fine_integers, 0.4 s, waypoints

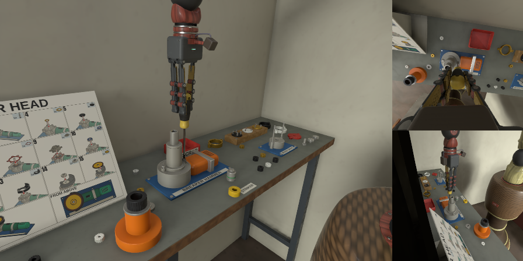R 589 -147 232, 0 1 -100, -8 -100 -1, 31. Camera 212 401 411, 49 -80 -36, -85 -53 3
58873,-14674,23187,-31322,1226,2,3092

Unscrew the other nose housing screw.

58725,-14534,22938,-28037,-14241,-49,2180
